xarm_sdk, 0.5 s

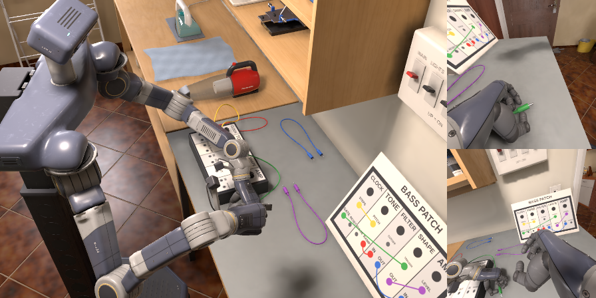R 511 -209 1123, 0 78 -62, 100 0 0, 9, tips 17 30 106, 18 64 108, 6 44 75, -10 40 66, -21 39 60. L 474 -37 847, -35 -35 -87, -71 71 0, 8, tips 17 -30 106, 18 -63 108, 6 -44 75, -10 -40 66, -21 -39 60. Base. Camera 489 -1014 2053, -4 74 -67, 100 2 -3
right.set_servo_cartesian([510.9, -209.0, 1123.0, 179.8, -51.6, 90.4])
right.set_gripper_position(76)
right.move_thumb(17.3, 30.2, 106.3)
right.move_index(17.6, 64.0, 108.1)
right.move_middle(6.3, 43.5, 74.9)
right.move_ring(-9.6, 40.5, 65.8)
right.move_little(-21.3, 38.9, 59.7)
left.set_servo_cartesian([473.7, -36.7, 846.6, -179.9, -29.7, -135.0])
left.set_gripper_position(72)
left.move_thumb(17.5, -30.4, 106.1)
left.move_index(17.7, -63.4, 107.6)
left.move_middle(6.4, -43.6, 74.6)
left.move_ring(-9.5, -40.3, 66.3)
left.move_little(-21.2, -39.1, 59.6)
base.move(0.0, 0.0, 0.0)

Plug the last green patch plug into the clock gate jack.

right.set_servo_cartesian([511.4, -208.9, 1122.8, 179.8, -51.6, 90.4])
right.set_gripper_position(78)
right.move_thumb(17.4, 30.0, 106.3)
right.move_index(17.5, 63.9, 108.1)
right.move_middle(6.3, 43.5, 74.8)
right.move_ring(-9.6, 40.5, 65.9)
right.move_little(-21.1, 38.9, 59.7)
left.set_servo_cartesian([473.5, -36.7, 845.1, -180.0, -29.7, -134.9])
left.set_gripper_position(10)
left.move_thumb(17.5, -34.9, 106.0)
left.move_index(17.7, -59.3, 107.5)
left.move_middle(6.4, -43.6, 74.8)
left.move_ring(-10.1, -40.3, 66.4)
left.move_little(-20.5, -39.1, 59.6)
base.move(0.1, 0.0, 0.0)
